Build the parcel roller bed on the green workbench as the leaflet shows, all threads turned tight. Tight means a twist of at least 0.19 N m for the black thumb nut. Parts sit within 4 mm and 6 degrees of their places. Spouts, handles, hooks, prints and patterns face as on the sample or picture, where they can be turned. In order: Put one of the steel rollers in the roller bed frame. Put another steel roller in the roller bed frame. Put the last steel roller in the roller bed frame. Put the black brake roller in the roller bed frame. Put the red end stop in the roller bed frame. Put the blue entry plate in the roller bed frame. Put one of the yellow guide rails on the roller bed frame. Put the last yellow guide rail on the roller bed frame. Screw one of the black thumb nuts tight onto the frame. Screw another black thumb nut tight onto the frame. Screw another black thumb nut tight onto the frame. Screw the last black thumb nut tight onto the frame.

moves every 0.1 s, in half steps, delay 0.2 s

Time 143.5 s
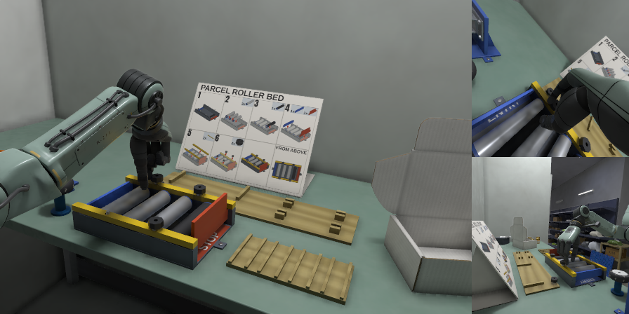C521 R457594457500600499498500600020t520527648i521581650m508552589r487548580e417562359

R544500495502484501500i498502500
R534498483502484501500i499499500
R520498477500482500500i500497500
R508500473498482499500i500496499
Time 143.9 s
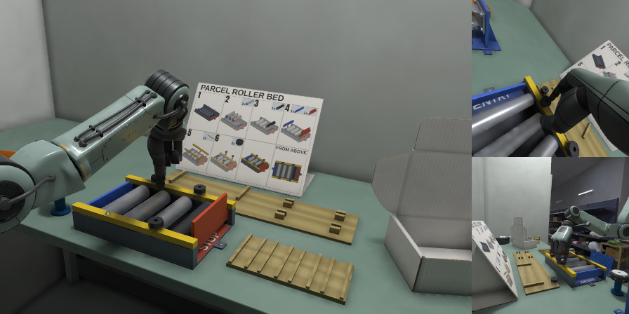C521 R466594457500600500485500599025t520527648i519590651m508552589r487548580e424559362

R501500471498482499500i501494499
R487500473499482502500i501492499
R476502476499482502500i501491499
R473502485499486502500
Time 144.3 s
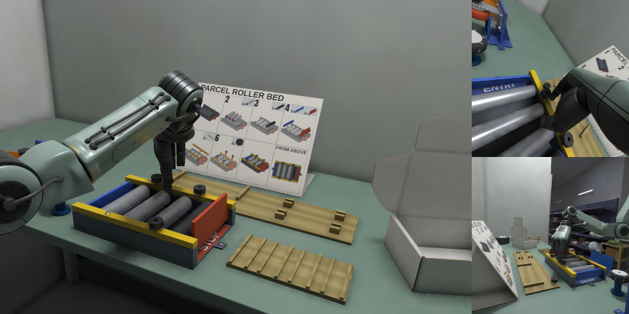C521 R468594452501600501473500596024t520527648i519587650m508552589r487548580e425559361

hold
hold
Ri500502500
R500502500i499504501
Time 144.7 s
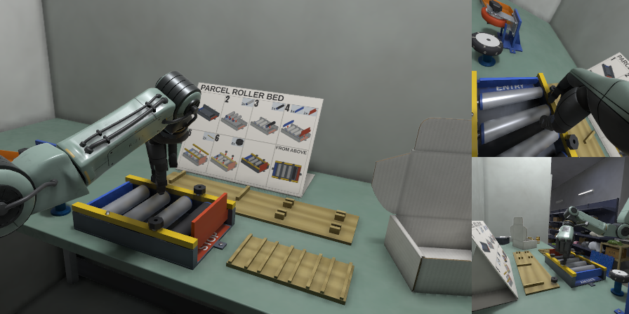C521 R464594450500600501467499594020t520527648i520580649m508552589r487548580e425559360

R486502504i499505501
R472504508i499505501
R471504518i499507501
R479504529i498509501
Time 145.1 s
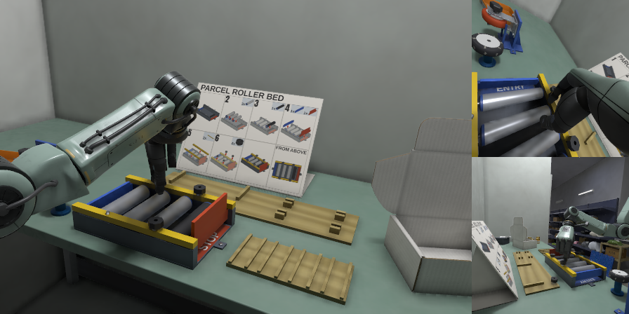C521 R462594450500600500467499594020t520527648i520579649m508552589r487548580e423560360

R493502536i498510501
R506500535i498509501
R511498524i498508501
Ri498504501
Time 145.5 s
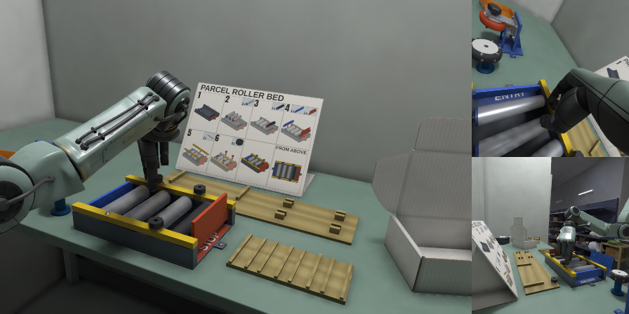C521 R459594456500600500466500594023t520527648i520587650m508552589r487548580e423559363

Ri499501500
Ri500496499
R498500499i501494499
Ri501494499
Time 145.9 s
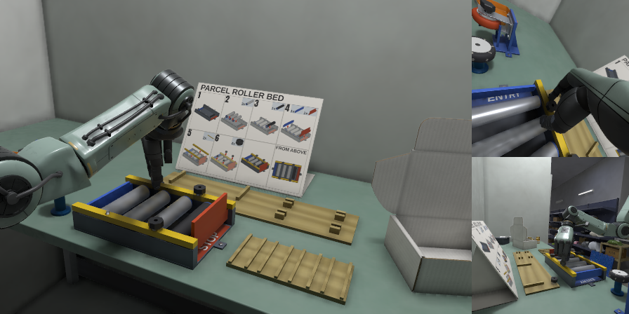C521 R460594457500600500467500594025t520527648i519591650m508552589r487548580e424558364

Ri501494499
R498500501500498500500i501494499
R491498508500492500500i501494500
R490498514500488500500i500494500
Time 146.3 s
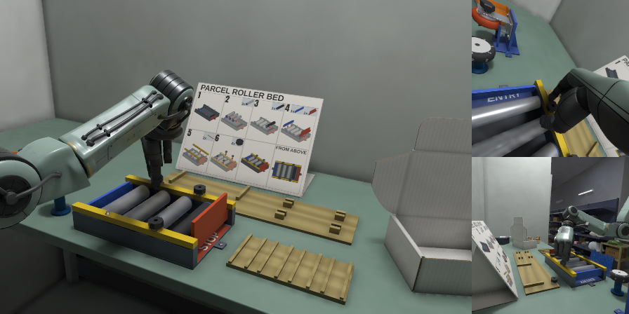C521 R459594458500600500467500594024t520527648i520587650m508552589r487548580e424558364

R505502518500486500500i500498500
R519504519500486500500i500501500
R516502509i500502500
R506500502
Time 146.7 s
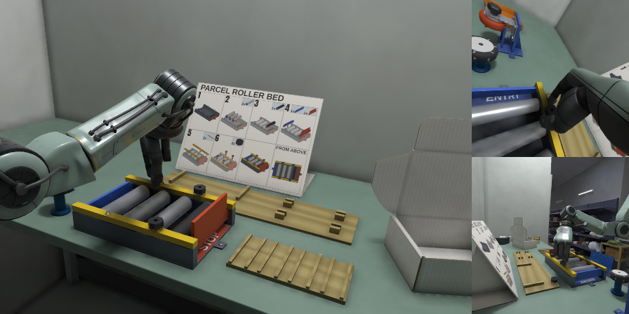C521 R460595461500600500457500590021t520527648i520583650m508552589r487548580e427555369

hold
hold
Rt500502500i500498500
Rt500504500i500496500
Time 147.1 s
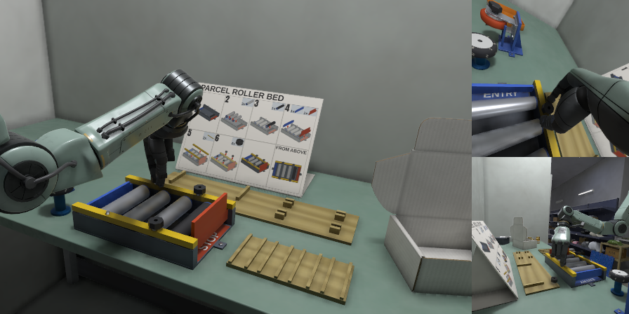C521 R461595461500600500457500590022t520527648i520584650m508552589r487548580e428555369

R500500500500502500500t500504500i500496500
Rt500504500i500496500
Rt499503500i500496500
R500500500500504500500t499503500i500496500
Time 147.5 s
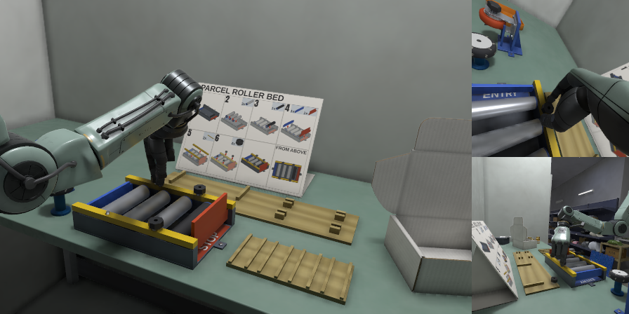C521 R461595461500600500458500591016t520531648i520580650m508552589r487548580e428555369

R500500500500522500500t500500501i501496500
R500500500500538500500t500499500i500499500
R500500500500546500500t502515496i502486496m500500499r500500498
R500500500500548500500t503530490i504472489m500500496r500500496
